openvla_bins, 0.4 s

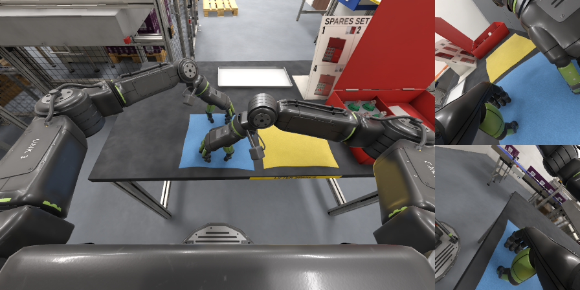R 0 44 523, 0 58 82, -100 -1 1, 42, tips 15 18 124, 21 75 125, 4 75 126, -12 76 122, -27 77 109. L 8 -97 620, 1 57 82, -100 0 1, 42, tips 15 -18 124, 21 -75 126, 4 -76 126, -12 -76 121, -28 -77 109. Base. Head 0 55. Camera 471, 0 -57 -82

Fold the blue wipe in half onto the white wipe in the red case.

128 129 130 128 128 128 112 128 128 128 128 128 128 128 128 128 128 128 128 128 128 128 127 129 130 128 128 128 112 128 128 128 128 128 128 129 128 127 128 128 128 128 128 128 128 128 128 128 128
